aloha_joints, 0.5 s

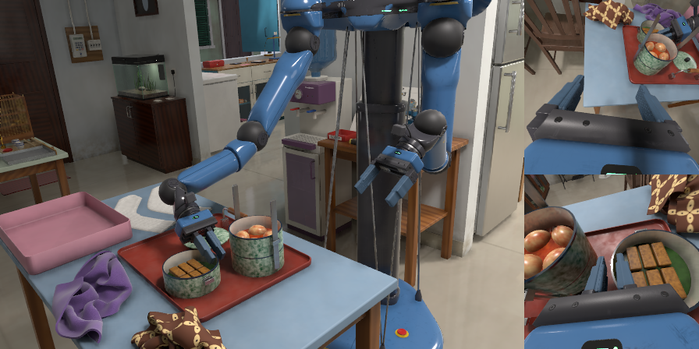R joints 17 38 43 58 -81 85, 687 -203 60, 31 78 -55, 93 -37 0, 20. L joints 4 -7 136 27 -84 153, 492 142 199, 67 -41 -62, -52 -85 0, 94. Torso joints 645. Base. Camera 1464 392 598, -82 -47 -33, -48 88 -6
[0.069, -0.120, 2.374, 0.478, -1.461, 2.675, 1.00, 0.291, 0.664, 0.754, 1.008, -1.412, 1.488, 0.21, 0.645, 0.000, 0.000, 0.000]

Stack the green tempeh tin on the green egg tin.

[0.070, -0.121, 2.375, 0.478, -1.461, 2.675, 1.00, 0.290, 0.659, 0.773, 1.006, -1.420, 1.499, 0.00, 0.645, 0.000, 0.000, 0.000]
